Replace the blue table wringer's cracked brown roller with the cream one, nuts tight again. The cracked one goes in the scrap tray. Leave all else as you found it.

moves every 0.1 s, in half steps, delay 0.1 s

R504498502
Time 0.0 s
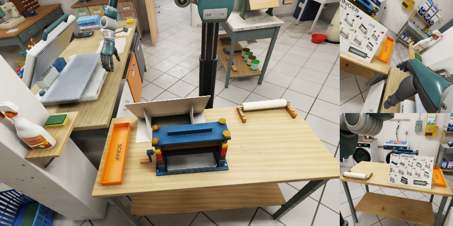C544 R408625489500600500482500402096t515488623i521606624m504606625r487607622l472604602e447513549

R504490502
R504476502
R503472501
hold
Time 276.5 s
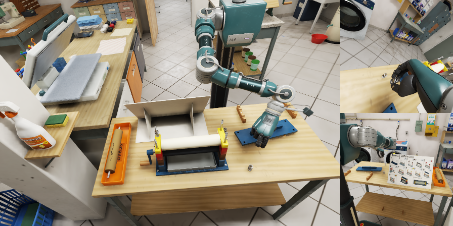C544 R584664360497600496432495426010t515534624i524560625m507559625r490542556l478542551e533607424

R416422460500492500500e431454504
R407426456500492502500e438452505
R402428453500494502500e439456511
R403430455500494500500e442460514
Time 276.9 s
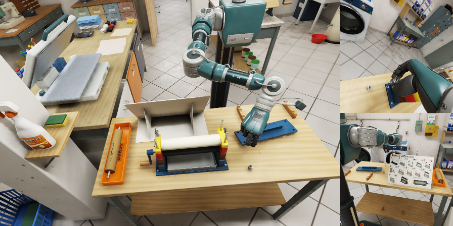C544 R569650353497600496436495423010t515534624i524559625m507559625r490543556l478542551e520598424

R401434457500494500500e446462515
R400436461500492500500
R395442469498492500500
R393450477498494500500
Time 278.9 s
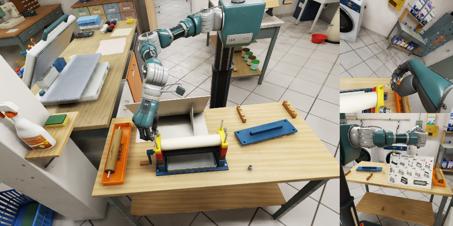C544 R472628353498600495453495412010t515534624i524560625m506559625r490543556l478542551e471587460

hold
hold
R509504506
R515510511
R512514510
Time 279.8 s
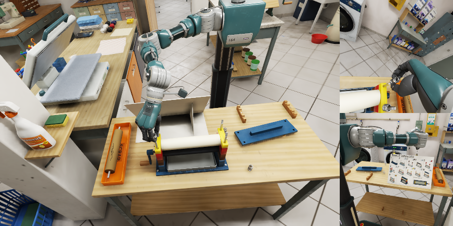C544 R473632354498600495453495412010t515534624i524560625m506559625r490543556l478542551e471588460

hold
hold
hold
R502514502
R502530502
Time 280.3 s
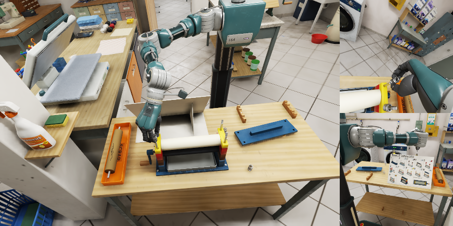C544 R473633354498600495453495412010t515534624i524560625m506559625r490543556l478542551e471587461

R503542504
R503544504
R503542504
R503538504
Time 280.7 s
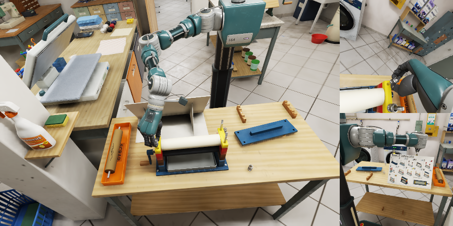C544 R473642354498600495453495412010t515534624i524559625m506559625r490543556l478542551e471590461

R502528502
R503520504
R502508502
R503502504
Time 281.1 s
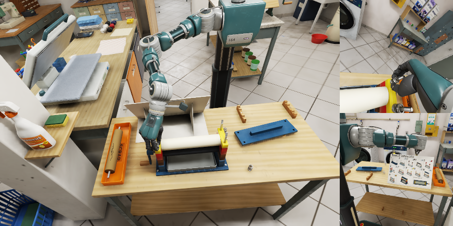C544 R473647354498600495453495412010t515534624i524559625m506559625r490543556l478542551e471592460

hold
hold
hold
Rt500506499i499496499m500498500
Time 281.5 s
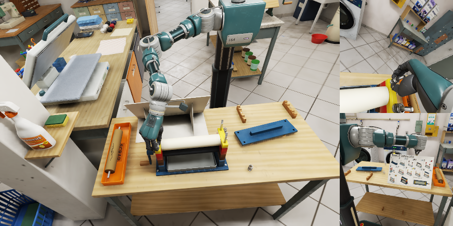C544 R473647354498600495453495412010t515534624i524559625m506559625r490543556l478542551e471593461

Rt500501500i500499500m500499500
Rt500499500i500501500m500501500
Rt500499500i500502500m500502500
Rt500498500i500502500m500503500
Rt500497500i500503500m500503500
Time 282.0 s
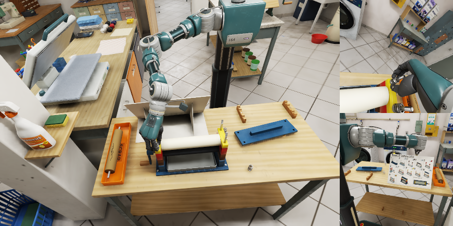C544 R473647354498600495453495412014t515532625i524561626m506560625r490543556l478542551e471593461

Rt500493500i500507500m500507500r500498504l500498502
Rt500495500l501498503
Rr500498507l501498505
Ri500501500
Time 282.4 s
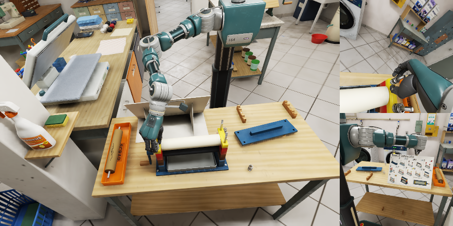C544 R473647354498600495453495412026t515526625i524568626m507567625r490541559l478540553e471593461

Rr500500504
Rr500500502l500500502
R502490502r500500502
R502478502l500500502
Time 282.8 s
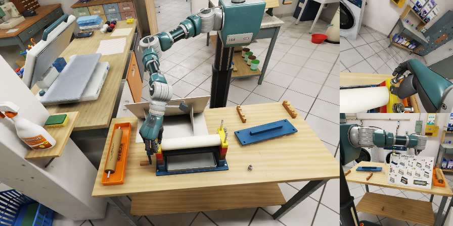C544 R473647354498600495453495412028t515526625i524569626m507568625r490540564l479539558e471593461

R502464502r500500501
R503456504
R503454504
R502454502
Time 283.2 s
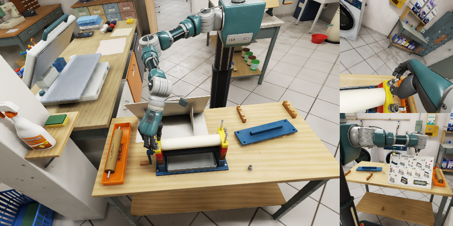C544 R473641354498600495453495412028t515526625i524569626m507568625r490540566l478539559e471591461

R505448503t500496500i500503500m500504500
R511440506e499474496
R531440520e495478505
R559450537e491484514
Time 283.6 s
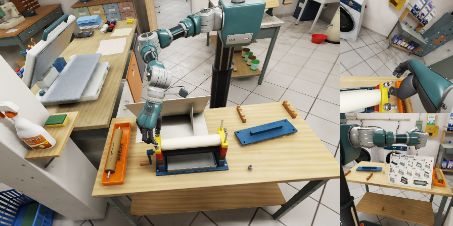C544 R474630354498600495453495412034t515522625i524571626m507571625r490540566l478539559e471587461

R587470554e488492521
R607486564
R617498570
R619502571
